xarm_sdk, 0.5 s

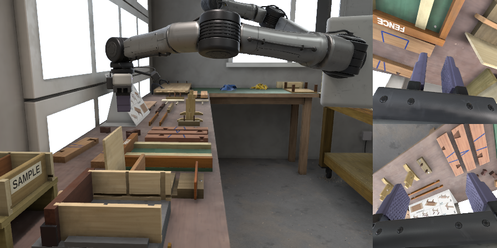R 561 -158 391, 0 0 -100, 0 100 0, 94. L 646 417 181, 0 0 -100, -51 86 0, 26. Base. Camera 84 1242 330, 38 -90 -20, -92 -39 0
right.set_servo_cartesian([560.8, -157.7, 391.4, 180.0, 0.0, 180.0])
right.set_gripper_position(850)
left.set_servo_cartesian([645.9, 417.2, 181.2, 180.0, 0.1, -149.4])
left.set_gripper_position(238)
base.move(0.0, 0.0, 0.0)

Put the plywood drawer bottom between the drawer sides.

right.set_servo_cartesian([560.6, -157.5, 391.3, 180.0, 0.0, 180.0])
left.set_servo_cartesian([625.5, 461.8, 182.7, 179.1, -0.4, -127.3])
base.move(0.0, 0.1, 0.0)
